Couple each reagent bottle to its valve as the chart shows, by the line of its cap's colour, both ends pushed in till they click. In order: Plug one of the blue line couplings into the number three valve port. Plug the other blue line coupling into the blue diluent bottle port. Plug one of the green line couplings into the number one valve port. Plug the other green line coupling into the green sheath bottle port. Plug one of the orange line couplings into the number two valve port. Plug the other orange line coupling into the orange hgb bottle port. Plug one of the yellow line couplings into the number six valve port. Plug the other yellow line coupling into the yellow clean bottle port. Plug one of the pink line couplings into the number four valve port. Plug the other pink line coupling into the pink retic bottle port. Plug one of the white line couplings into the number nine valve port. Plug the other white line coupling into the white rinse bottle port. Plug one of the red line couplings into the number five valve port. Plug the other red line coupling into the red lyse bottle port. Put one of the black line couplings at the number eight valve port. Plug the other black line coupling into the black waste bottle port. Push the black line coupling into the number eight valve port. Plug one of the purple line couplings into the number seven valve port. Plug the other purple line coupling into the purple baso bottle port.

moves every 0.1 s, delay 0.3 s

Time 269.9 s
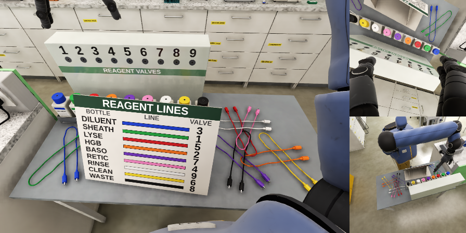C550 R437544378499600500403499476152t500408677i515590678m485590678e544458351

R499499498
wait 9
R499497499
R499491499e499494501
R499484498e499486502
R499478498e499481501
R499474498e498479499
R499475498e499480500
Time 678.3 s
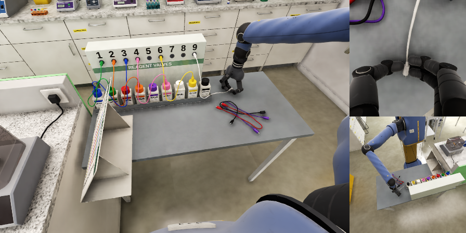C550 R588677448499600500440500580007t500481659i515509661m485513660e635543361

Ri500491495
hold
R500497499
R500495499
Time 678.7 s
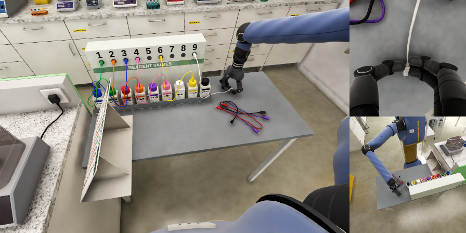C550 R588677448499600500440500580005t500483658i515509660m485512660e635543361

R500491499
R499488498
R499488498
R500488499
R500491499
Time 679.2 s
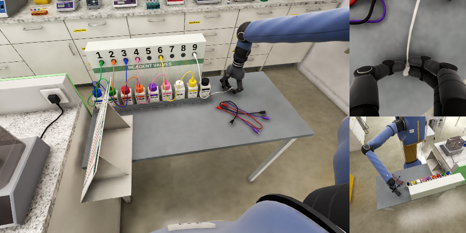C550 R588675448499600500440500580005t500483658i515509660m485512660e636543360

R499494499
R499496499e497498502
hold
hold
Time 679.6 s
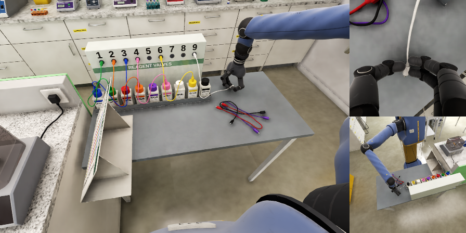C550 R588671448499600500440500580005t500483658i515509660m485512660e637541360

hold
R499495499
R499491498500499499500
R499486498501498499500
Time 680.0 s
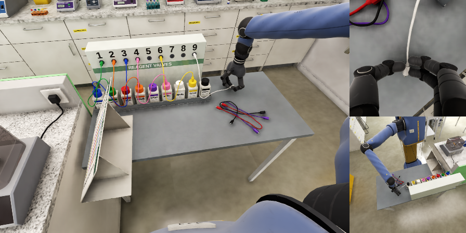C550 R588671448499600500440500580005t500483658i515509660m485512660e636540360

R500482497501496499500
R501478495500489498500
R502477492500482497500
R502478490501476496500e504484494
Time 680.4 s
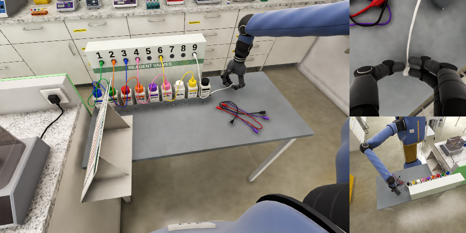C550 R588666447500600501437500578005t500483658i515509660m485512660e637538359

R503479487502472496500e507485492
R503480486503469496500e511487489
R505481486503469496500e513488487
R504481487504469496500e515490485
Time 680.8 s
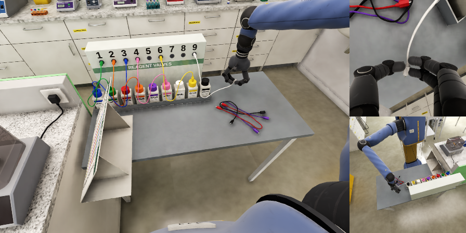C550 R589657444505600504414502551005t500483658i515509660m485512660e641530355

R503482487504469496500e519499483
R499484488503469495500e517506486
R496487489504470493500
R490492491505471489500
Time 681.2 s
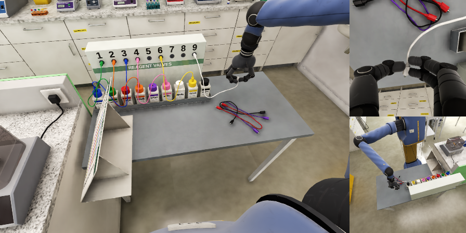C550 R591650439507599512401506511005t500483658i515509660m485512660e646526350

R486496493506472487500
R483498495508473487500e500508502
R484498494510473487500
R484499493511473487500e509515495
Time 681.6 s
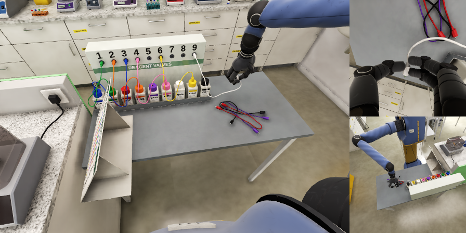C550 R588646435513596525410522462005t500483658i515509660m485512660e650526345

R483499494512473488500e515522490
R482497496512473489500e515516488
R480494497512474490500
R476490499511475490500
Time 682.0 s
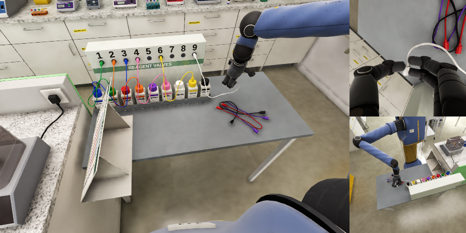C550 R582646434517589543435543437005t500484658i515509660m485512660e652529345

R474488501510477490500e512518490
R473486502510478491500
R473485502511479492500
R472484503512479493500
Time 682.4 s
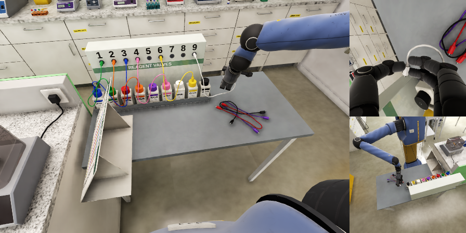C550 R572643435510577563472563427005t500484658i515509660m485512660e656534341

R472485503513479494500
R474485503513480497500
R474485502512480498500
R475485502511481497500e515510482
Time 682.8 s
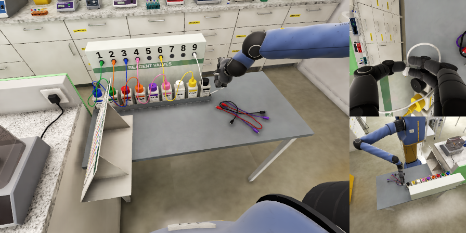C550 R558636437496564577508577437005t500484658i515509660m485512660e661540336

R476486501508483496500
R475487500504485494500
R476490498501488491500
R476491497501489488500
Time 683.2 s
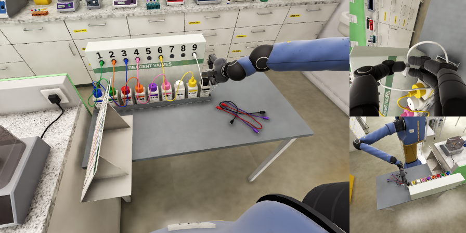C550 R547630439479553582528583453005t500484658i515509660m485512660e666544331

R476492496502489486500
R477492496503489486500e484488517
R478492496505489486500e485489515
R478492495507489485500e485492515
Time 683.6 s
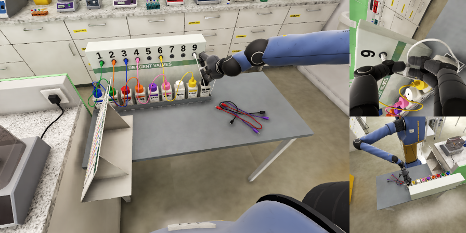C550 R538628438474556579548578460005t500484658i515509660m485512660e662541336

R478492494508490484500e484492515
R478494492509492482500e480494518
R479496490510494480500e476503523
R480497488512496477500e466501530
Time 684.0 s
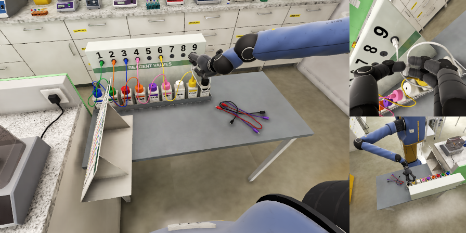C550 R529625437474555579570567476005t500484658i515509660m485512660e655536343

R482498486514498476500e454494536
R483499486514498478500e451494536
R485499487514498480500
R486498487515497480500
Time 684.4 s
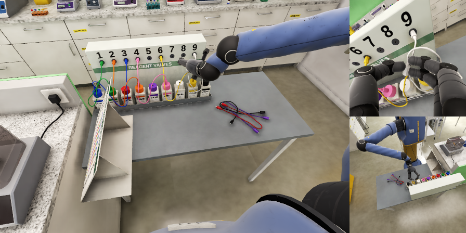C550 R519623432485547587592539494005t500484658i515509660m485512660e638533358

R485499487518495479500
R486503489519494480500e462527523
R487507494519495484500e457516521
R489509499518496489500e456506518
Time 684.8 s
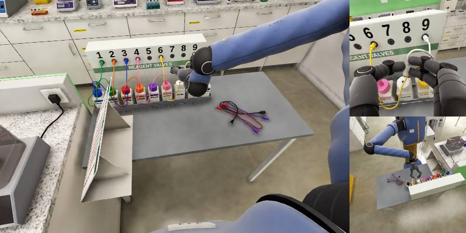C550 R514623428491533594599513505005t500484658i515509660m485512660e624535368

R493512504515497494500e461507516
R497511506511498498500
R499507504507499500500
R499504501
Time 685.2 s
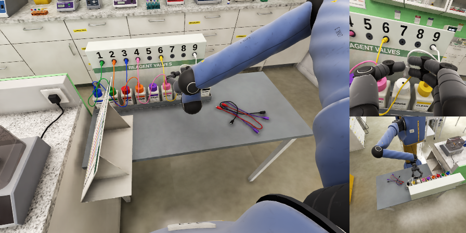C550 R509626426487510599598488514005t500484658i515509660m485512660e606541377

R500501500501501500500
R499499499501501500500
hold
hold
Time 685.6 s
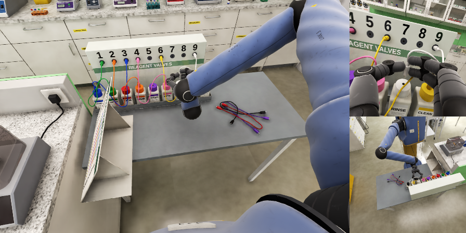C550 R509629429485502599598487515005t500484658i515509660m485512660e598544380

hold
hold
hold
hold
R500501500501500500500
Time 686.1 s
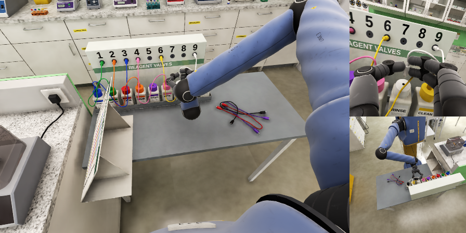C550 R509629429486501599598487514005t500484658i515509660m485512660e598545380

R501504502502500501500
R500507504
R500508504501500500500
R500507500
R501505497
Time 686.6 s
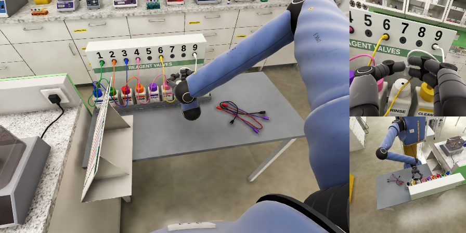C550 R509631430486499599598487514005t500484658i515509660m485512660e596546381

R503503496
R504501494
R505499492
R507499492
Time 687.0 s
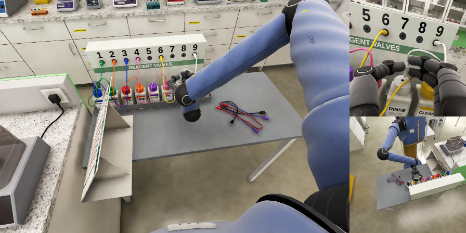C550 R510634430486499599598487514005t500484658i515509660m485512660e595547382

R507498491
R506498492
R504498494
R501497497
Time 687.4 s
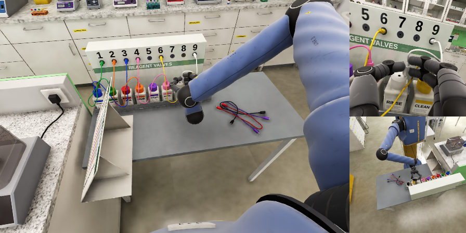C550 R514635427486499599598487514004t500484658i515509660m485512660e599548380

R496493499
R493490500
R490489502
R488489503
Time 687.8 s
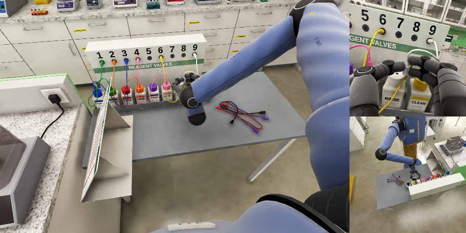C550 R514633426486499599598487514004t500484658i515509660m485512660e600548380

R488491502
R491493500
R496496499
hold
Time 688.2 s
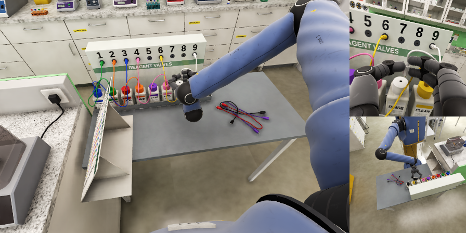C550 R510630428486499599598487514004t500484658i515509660m485512660e600547380

hold
hold
R499500498t500514492i500489494m500487493
R499503497t500517489i500487492m500485491
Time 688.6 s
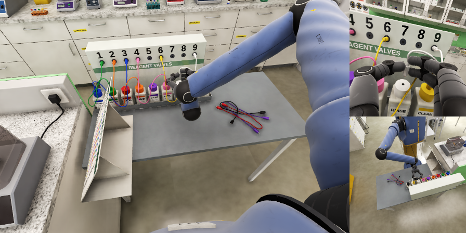C550 R509629428486499599598487514004t500484658i515509660m485512660e599547380

R499507496501500499500t500518489m500484491
R499508496i500487492
R499506497
R499504497e492498502
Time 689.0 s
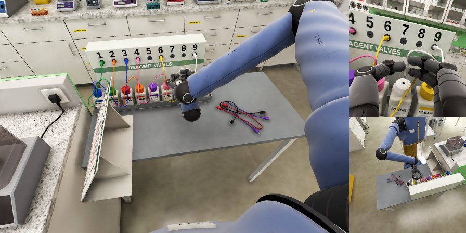C550 R509631428486498599598486514004t500484658i515509660m485512660e598548381

R499503498e492497502
R499502500e493498502
R499501501e493498501
R498501500e493498502
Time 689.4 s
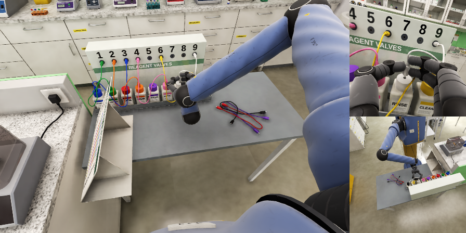C550 R509633427486498599598486514003t500485658i515509660m485512660e597549381

R498500500e494498502
R499500501e494498501
R499499501
R499499500
